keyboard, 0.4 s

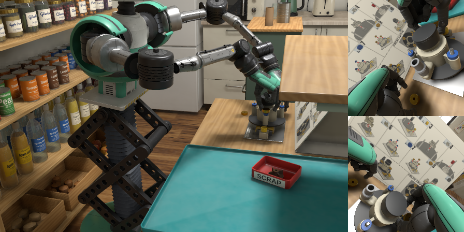R 296 465 1127, 1 100 -1, 96 -1 -29, 15, tips 17 26 124, 15 69 126, 6 43 74, -10 40 66, -21 39 60. L 371 518 1266, 1 100 -1, -55 1 83, 30, tips 15 -16 124, 15 -78 125, 7 -44 74, -10 -40 67, -21 -39 60. Base. Camera 558, -2 39 92, 100 5 0

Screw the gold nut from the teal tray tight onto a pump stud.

R> a5 s12 q19 x1 thumb -4 -2 1
